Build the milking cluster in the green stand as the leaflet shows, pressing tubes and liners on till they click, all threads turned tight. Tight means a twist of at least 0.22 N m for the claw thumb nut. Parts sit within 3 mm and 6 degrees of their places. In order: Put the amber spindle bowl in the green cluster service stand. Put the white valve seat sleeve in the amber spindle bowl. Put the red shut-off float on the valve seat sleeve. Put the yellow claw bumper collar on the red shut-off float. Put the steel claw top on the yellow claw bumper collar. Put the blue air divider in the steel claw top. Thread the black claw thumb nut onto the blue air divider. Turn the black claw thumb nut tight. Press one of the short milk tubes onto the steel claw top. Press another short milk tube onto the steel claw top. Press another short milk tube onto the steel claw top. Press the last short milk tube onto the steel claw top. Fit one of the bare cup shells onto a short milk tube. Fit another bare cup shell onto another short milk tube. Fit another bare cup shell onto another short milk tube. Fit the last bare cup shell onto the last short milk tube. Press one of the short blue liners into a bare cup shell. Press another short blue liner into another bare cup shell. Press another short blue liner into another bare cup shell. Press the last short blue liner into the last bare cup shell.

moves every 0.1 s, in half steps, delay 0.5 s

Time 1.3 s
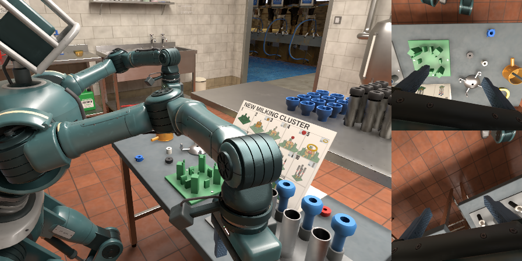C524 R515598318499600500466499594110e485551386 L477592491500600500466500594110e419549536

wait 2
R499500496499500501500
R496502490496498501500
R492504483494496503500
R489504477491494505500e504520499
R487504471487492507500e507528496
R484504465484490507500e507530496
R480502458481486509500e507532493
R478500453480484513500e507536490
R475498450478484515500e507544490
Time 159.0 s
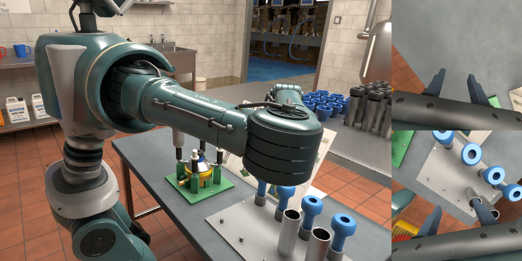C524 R552602392499600498600501490065e526540323 L460622538500600500600500491046e392538549

hold
hold
hold
hold
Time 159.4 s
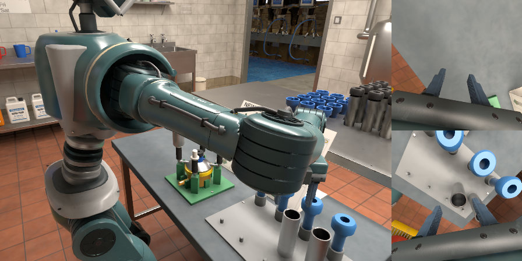C524 R560614382499600498600501490065e523541320 L460622538500600500600500491046e392538549

R499498501
hold
hold
R499500501
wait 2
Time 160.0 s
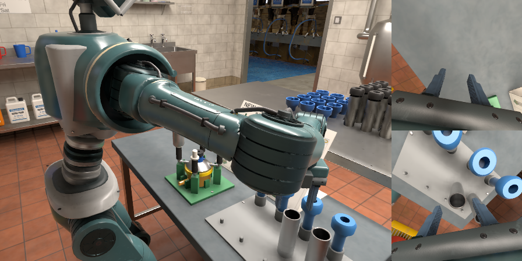C524 R560614382499600498600501490065e523541320 L460622538500600500600500491046e392538549

R503516500499500501490
R504534499
R501546499
R501550499
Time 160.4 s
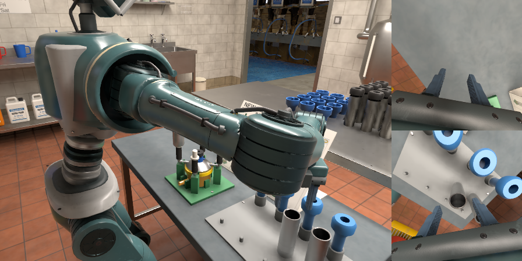C524 R560614382499600498600501490065e523541320 L460622538500600500600500491046e392538549

R500546500
R500536500e510504510
R500524500e507500507
R501512501501500499460e504500504
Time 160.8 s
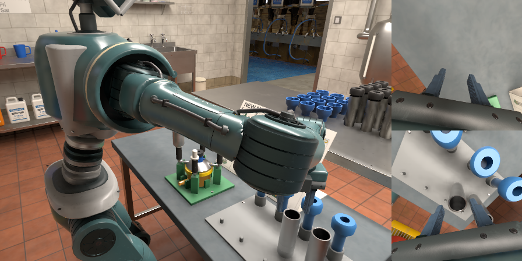C524 R561618382498600498600502490055e524542321 L460622538500600500600500491046e392538549

R500506500500500500460
R500502500500500500460
hold
hold
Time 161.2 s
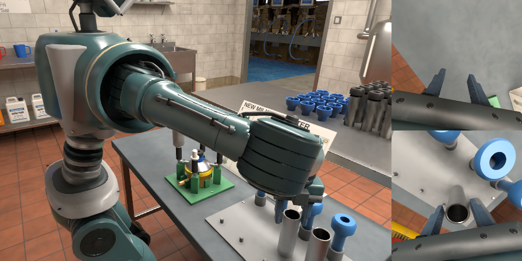C524 R560627382498600498600502491055e526543323 L460622538500600500600500491046e392538549

hold
R500496500500500500460
R496476504500500500490
R494450514500500500490
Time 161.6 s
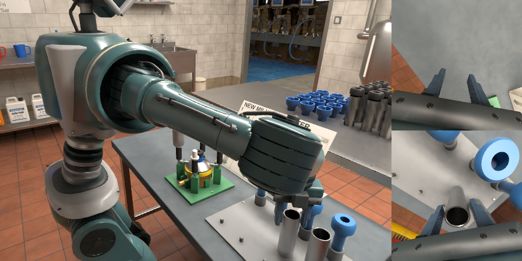C524 R561628382498600498600501491055e526543324 L460622538500600500600500491046e392538549

R483430538500500500490
R471424563
R462428579
R459436585
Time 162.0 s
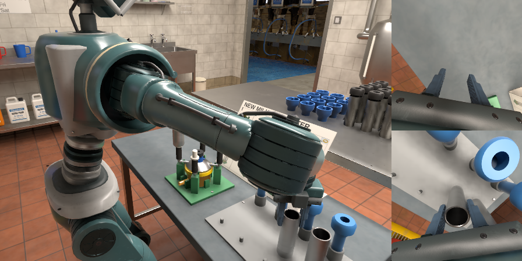C524 R560628382498600498600501491042e526543324 L460622538500600500600500491046e392538549

R456442588
R454444589e545488562
R456448590e544488571
R454450592e543490575
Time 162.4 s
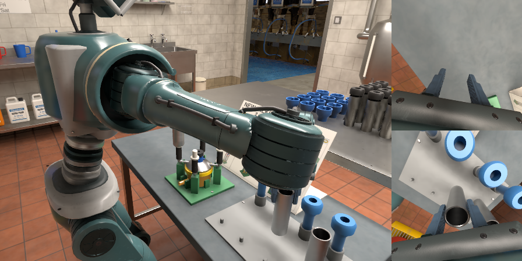C524 R556614391499600498600501491042e527542325 L460622538500600500600500491046e392538549

R454452592e540490581
R454452592e536484592
R453452593
R454452592
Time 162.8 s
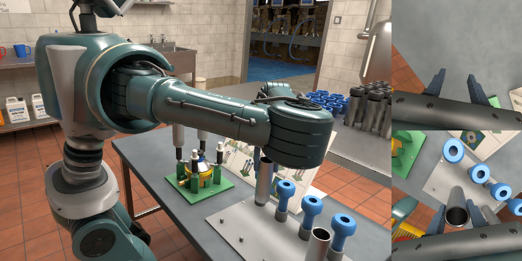C524 R546600412499600497600500491042e538540339 L460622538499600500600500491046e392538549

R454452592
R454456592501500499500
R453460593
R457466589
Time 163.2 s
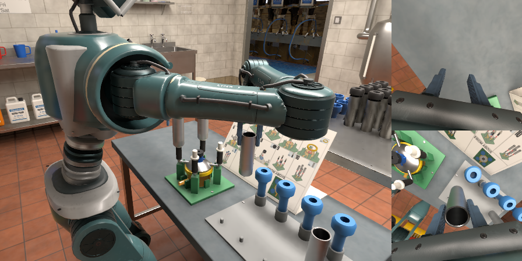C524 R537591431500600497600500491042e546538359 L460622538499600500600501491046e392539549

R465480571
R476496547
R489502524
hold
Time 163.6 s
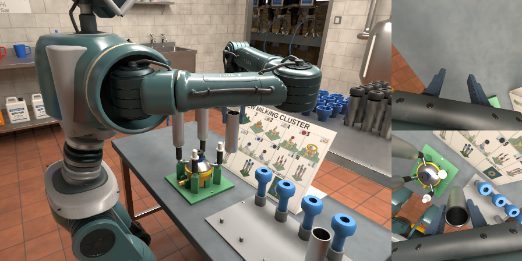C524 R529582449500600498600499490042e548534375 L460622538500600500600500491046e392539549

R500500500
hold
hold
hold
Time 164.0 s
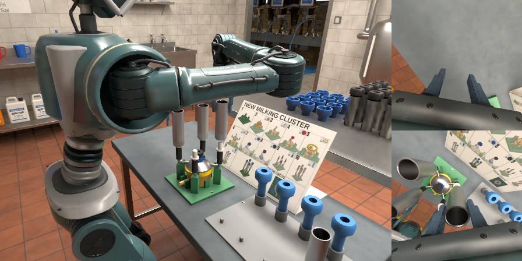C524 R522579462501600498600499490042e546532393 L460622538500600500600500491046e392539549

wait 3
R501510499
R504520499
R503522500
R501518501
R500518500
R499518499
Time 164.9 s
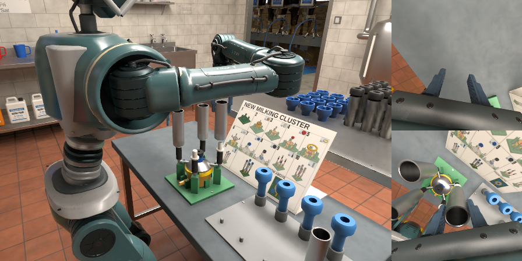C524 R522580462501600498600499490042e546532393 L460622538500600500600500491046e392539549

R500518500
R500518500
R500518500
R499516499
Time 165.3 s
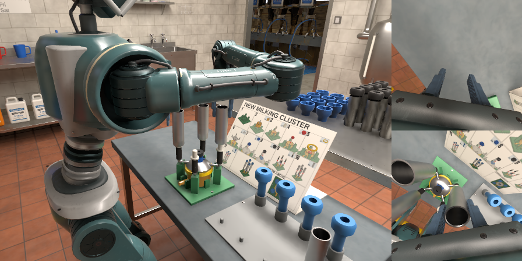C524 R523584462501600498600499490042e546534393 L460622538500600500600500491046e392539549

hold
R500502500
hold
hold
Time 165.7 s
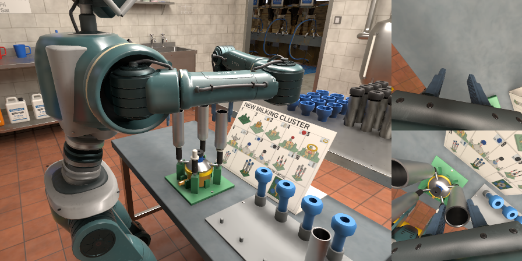C524 R523589462501600498600499490042e547537392 L460622538500600500600500491046e392539549

R500500500500500500512
hold
hold
R500494500
R500468500
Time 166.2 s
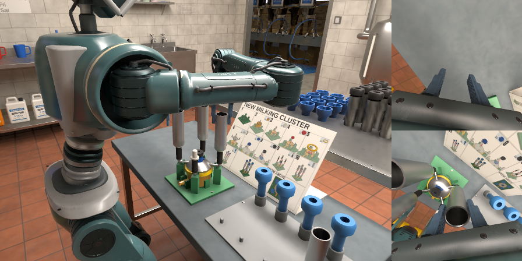C524 R523590462501600498600499490042e547538392 L460622538500600500600500491046e392539549

R503442494500500500510
R514432474
R527440450
R541468424e507482420
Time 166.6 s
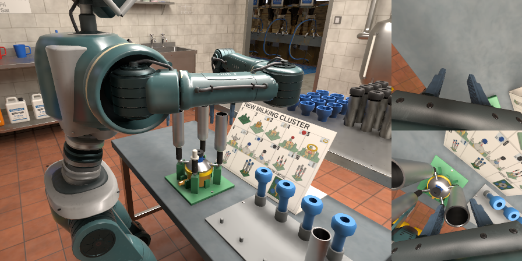C524 R523590462501600498600499490054e547538392 L460622538500600500600500491046e392539549

R548498408
R550518404
R550526404
R550530404
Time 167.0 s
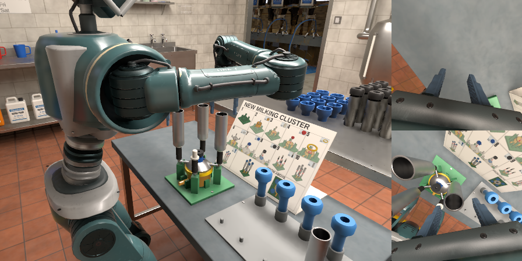C524 R525579459501600498600499490064e547533390 L460622538500600500600500491046e392539549

R550532404
R549532405
R549532405
R549532405
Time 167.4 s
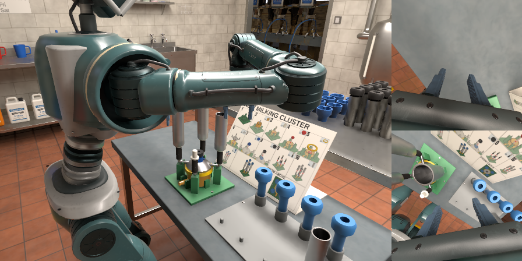C524 R536579437500600498600500490064e547533365 L460622538500600500600500491046e392538549

R549532405
R550532407
R550534407
R549536405
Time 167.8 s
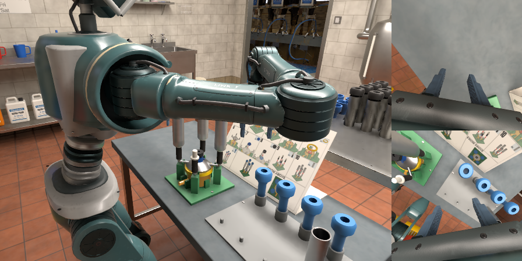C524 R546586417500600498600500490064e540537344 L460622538500600500600500491046e392538549

R549536405
R548540408
R548544411
R544552415
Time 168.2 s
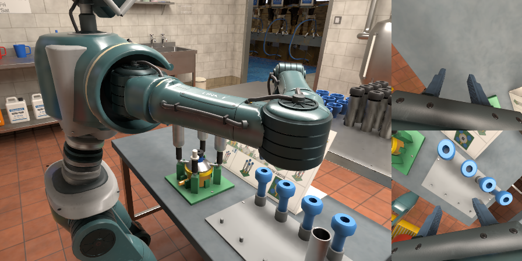C524 R556593397499600498600501491064e530539328 L460622538500600500600500491046e392538549

R541558424
R529556446
R517546471
R506526489
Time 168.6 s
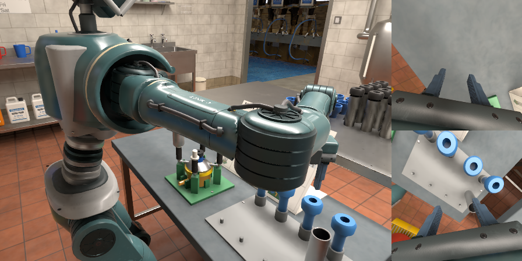C524 R564600380499600498600501491064e523539320 L460622538500600500600500491046e392538549

hold
hold
hold
hold
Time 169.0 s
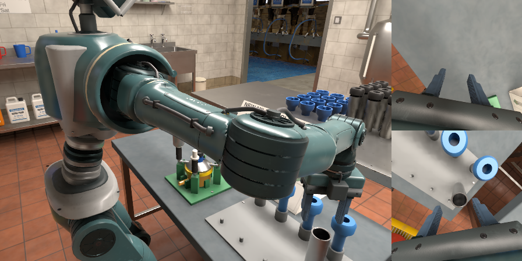C524 R571613366498600498600502491064e519540317 L460622538500600500600500491046e392538549

hold
R499500501
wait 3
R503516500500500500490
R503532500
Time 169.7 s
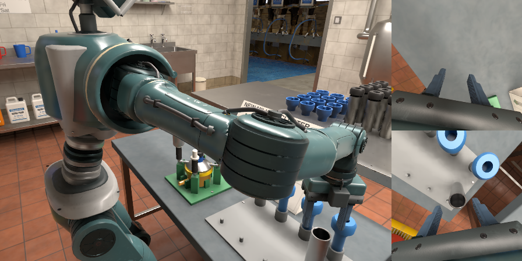C524 R572614365498600498600501491064e519540317 L460622538500600500600500491046e392538549

R503546500
R500550500
R500544500
R501536499
